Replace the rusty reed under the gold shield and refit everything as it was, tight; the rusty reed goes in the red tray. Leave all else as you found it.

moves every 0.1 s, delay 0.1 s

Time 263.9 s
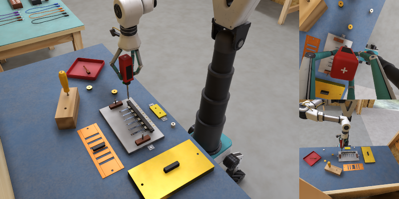C542 R483657462499600508593498537032t500458697i514504700m510506696e456567541

R502503500i437471458
R502503500
R501503500
R501503500
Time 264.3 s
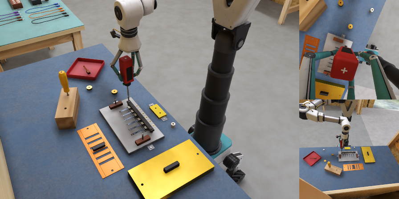C542 R483659462499600508593498537032t500458697i514504700m510506696e456568541

hold
hold
R502498500
hold
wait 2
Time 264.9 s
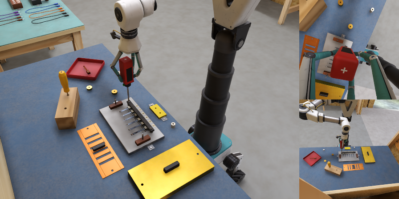C542 R483660462499600508593498537032t500458697i514504700m510506696e456568541

hold
hold
hold
hold
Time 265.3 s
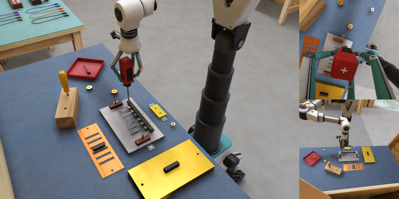C542 R483660462499600508593498537032t500458697i514504700m510506696e456568541

R501500500
R501502500
R501503500
R502504500
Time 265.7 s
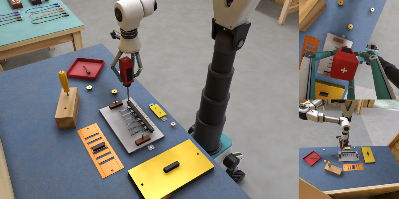C542 R483660462499600508593498537032t500458697i514504700m510506696e456569541

hold
hold
hold
R501503500
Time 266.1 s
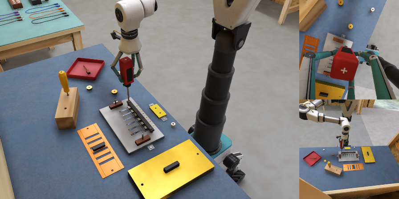C542 R483660462499600508593498537033t500458697i514504700m510506696e456569541

R501504500
hold
hold
hold
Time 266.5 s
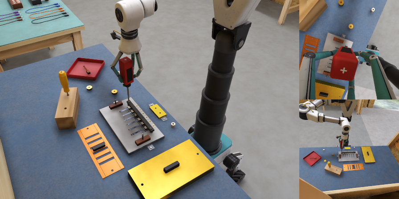C542 R483660462498600508593498537033t500458697i515504700m511506695e456569541

hold
Ri435472457
hold
R501504500
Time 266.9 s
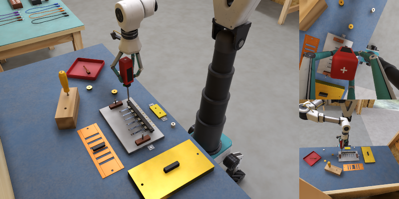C542 R483661462498600508593498538034t500458697i516503700m511506695e456569541

hold
R501504500t501541490i433473457
hold
hold
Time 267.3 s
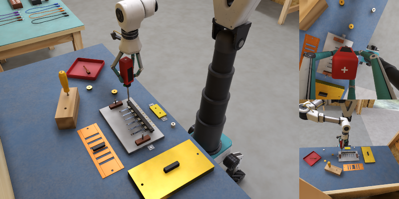C542 R483661462498600508592499539037t500459697i518504700m514506695e456569541

R501505501
hold
Rt501540490i431474456m532467468
hold
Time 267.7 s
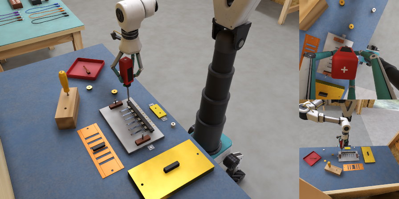C542 R483661462498600508592499538036t500459697i518504700m514506695e456569541

hold
Rt501539490i431475456
hold
R502504502501499499500
R502503502501496499500t501539491i430476457
R502502502501494499500
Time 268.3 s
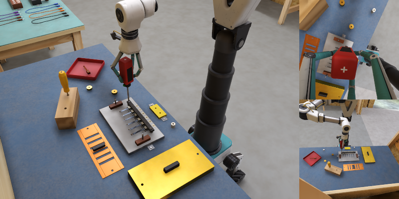C542 R483661462498600508592499539036t500459697i517504700m513506695e456569541

R501501502500493499500
R502500502500494499500
R502499502500494500500
R502498502501495500500
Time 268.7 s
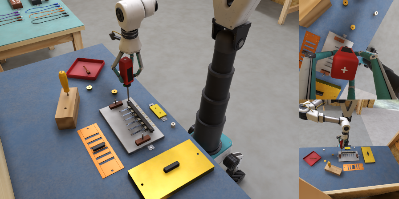C542 R482660462497600508588499547034t500459697i515505700m511506695e456569541

R502497502501495500500
R502496501500495500500t500542489i439468460
R502496501500495500500
R501495501500496500500t501542489i438470459
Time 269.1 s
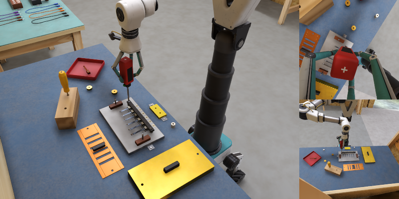C542 R483660463497600508586498552032t500458697i514504700m510506696e456568541

R501495501500497500500t501542489
R501495500500498500500t501542489
Rt501542489
R502497499
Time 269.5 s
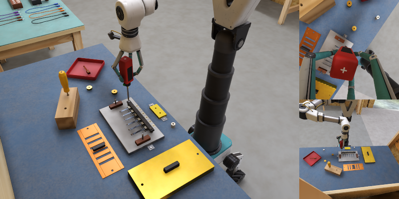C542 R482659463497600508584498555032t500458697i514504700m510506696e456568542

hold
hold
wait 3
R502490500
R500481499500502500500
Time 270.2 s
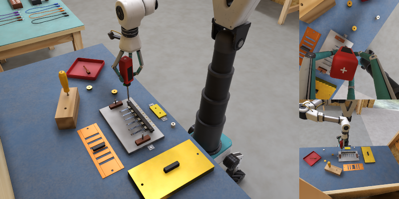C542 R482659463497600508584498555032t500458697i514504700m510506696e456568542

R490471496500507501500
R477467491500513500500
R458471484499517501500
R443478477499519500500e499487496
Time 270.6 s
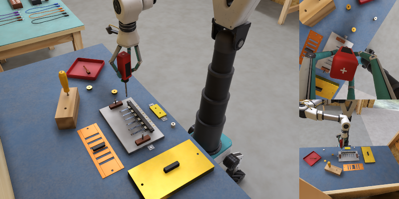C542 R480653462498600508587498550032t500458697i514504700m510506696e456564542

R433485474499520501500
R429488472500521501500
R428488472500521501500
R428488472500521501500e501496472
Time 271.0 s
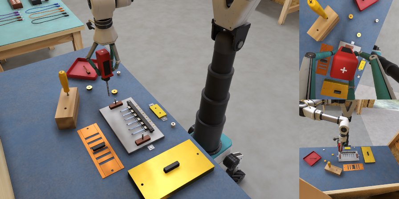C542 R460647455500600508595498530032t500458697i514504700m510506696e456561540

R428488472500520501500e503497469
R428489473500520501500e504498462
R431494474500520502500e506503458
R438500477500520502500e508505456
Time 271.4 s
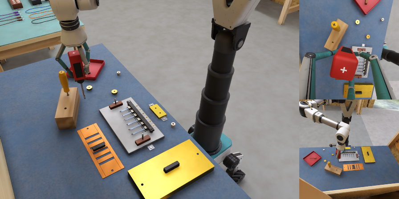C542 R436644446502600508600497507032t500458697i514504700m510506696e456560529

R456509483500518502500
R474515490500514502500
R490515496
hold
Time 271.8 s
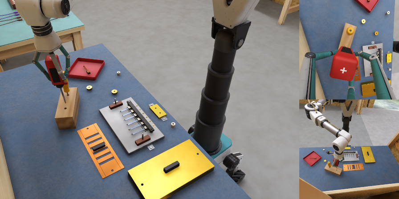C542 R419646440504600508599498487032t500458697i514504700m510506696e458562517

hold
hold
hold
hold
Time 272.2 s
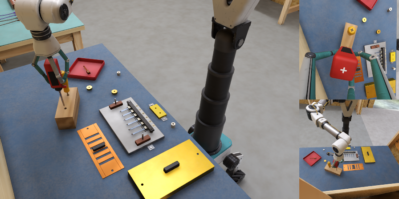C542 R418649440503600508599499484032t500458697i514504700m510506696e459564516

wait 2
R503498500
R504500500499499500500t501542489i437471458
R504502500
R504504500
R503504500
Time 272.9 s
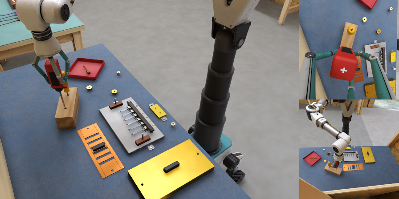C542 R418650440503600507599498485032t500458697i514504700m510506696e458564517

R502505500
R502504500
hold
hold
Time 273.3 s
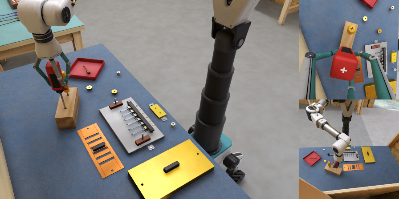C542 R418652440503600507599498485032t500458697i514504700m510506696e459565516

hold
hold
R502506500
R502514500
R502523500
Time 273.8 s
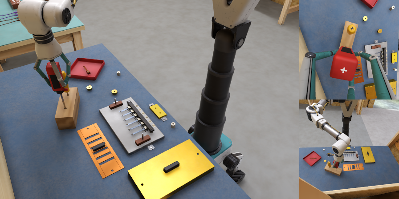C542 R418654440503600507599498485032t500458697i514504700m510506696e459567516

R502526500
R502527500
R502525500
R502519500
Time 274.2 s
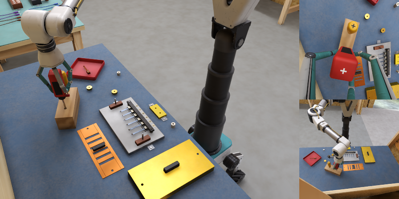C542 R418661440503600507599498485032t500458697i514504700m510506696e459570515

R502513500
R502506500
hold
R502499500
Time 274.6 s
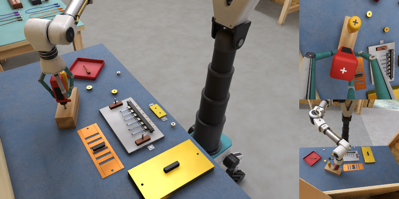C542 R418667440503600507599498485032t500458697i514504700m510506696e460574514

hold
hold
Rt501522496i465484484m520482486
R501497501t500499500i500500501m500500501
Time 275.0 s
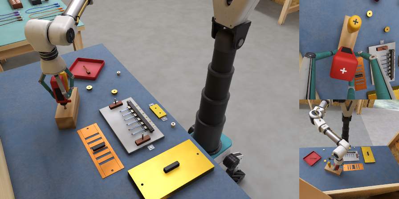C542 R418668440503600507599498485032t500458698i514504700m509506696e460574514

Ri501501500m500501500
R501496501t500499500i501501499m499500500
Rt500499500i500500499m498500500
R501496500t500498500i500500499m498500500
